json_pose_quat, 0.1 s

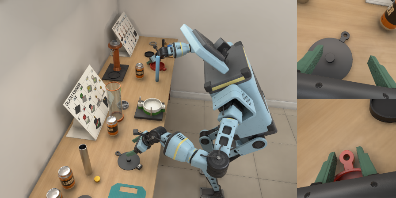R 630 -584 22, 61 -37 -70, -54 -84 -2, 40. L 579 420 80, 69 -10 -71, -14 -99 0, 89. Base. Camera 353 1287 1146, 12 -77 -63, -99 -15 0
{"right": {"position": [0.630, -0.584, 0.022], "rotation": [0.101, 0.885, -0.260, 0.373], "gripper": 0.040}, "left": {"position": [0.579, 0.420, 0.080], "rotation": [0.029, 0.924, -0.064, 0.376], "gripper": 0.089}, "base": [0.000, 0.000, 0.000]}

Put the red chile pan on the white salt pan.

{"right": {"position": [0.630, -0.585, 0.021]}, "left": {"position": [0.577, 0.428, 0.078], "rotation": [0.027, 0.924, -0.060, 0.377]}}
